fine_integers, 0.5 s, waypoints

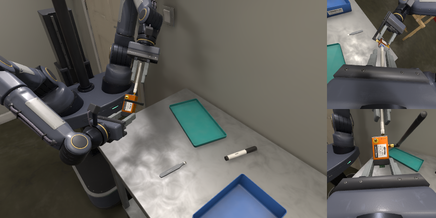R 474 -19 159, -39 89 -25, 89 43 15, 44. L 429 72 251, 40 -59 -70, -66 -71 23, 24. Camera 984 -245 643, -60 47 -65, 62 78 -2
47434,-1917,15896,-9261,-16860,-9065,4428,42866,7189,25067,23974,-8138,8445,2445

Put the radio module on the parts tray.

47420,-1897,15915,-9252,-16856,-9072,3466,42862,7179,25074,24007,-8082,8390,45
